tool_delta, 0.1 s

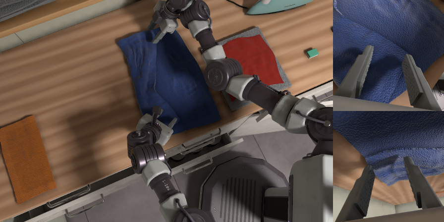R -55 1063 598, -47 87 -17, 32 -1 -95, 50. L 6 1066 274, 39 71 59, 84 0 -55, 50. Camera 1097, 0 96 27, 100 0 0

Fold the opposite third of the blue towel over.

R501500519500500500500 L499499518500500500500
